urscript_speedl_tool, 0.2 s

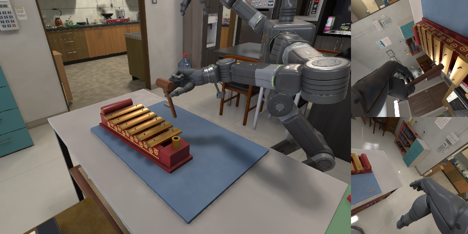R 92 55 1172, 0 100 0, -96 0 27, 96, tips 15 -12 123, 21 106 124, 4 106 125, -13 107 122, -28 104 102. L -25 286 683, -71 28 -65, 68 1 -74, 10, tips 15 -34 124, 24 -58 125, 7 -59 125, -10 -42 56, -22 -42 51. Base. Camera 532, -1 49 87, 100 1 0

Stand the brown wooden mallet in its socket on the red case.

speedl(in_tool([0.000, -0.002, 0.000, 0.00, 0.00, 0.00]), a=5) # right
rq_move(0) # right
set_thumb([0.000, 0.000, 0.000]) # right
set_index([0.000, 0.000, 0.000]) # right
set_middle([0.000, 0.000, 0.000]) # right
set_ring([0.000, 0.000, 0.000]) # right
set_little([0.000, 0.000, 0.000]) # right
speedl(in_tool([-0.025, 0.190, 0.094, -0.03, -0.70, -0.01]), a=5) # left
rq_move(255) # left
set_thumb([0.000, 0.000, 0.000]) # left
set_index([0.000, 0.000, 0.000]) # left
set_middle([0.000, 0.000, 0.000]) # left
set_ring([0.000, 0.000, 0.000]) # left
set_little([0.000, 0.000, 0.000]) # left
set_base([0.000, 0.000, 0.00])
